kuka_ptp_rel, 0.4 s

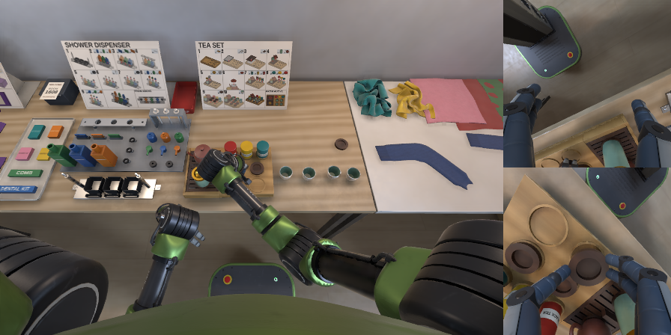R joints -45 14 84 -40 -94 -98, 469 62 880, 0 0 -100, -74 67 0, 48, tips 0 -32 144, 12 34 146, -12 33 146. L joints -17 -33 134 -37 -87 -111, 282 230 917, 0 0 -100, 58 82 -1, 126, tips 0 75 145, 12 -74 146, -12 -74 146. Torso joints 707. Base. Head 0 62. Camera 96 1 1694, 47 0 -88, 0 -100 0

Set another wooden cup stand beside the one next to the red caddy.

R: PTP_REL {A1 0.06, A2 -0.02, A3 -3.01, A4 0.06, A5 2.35, A6 1.92}
R: GRIP(33.3)
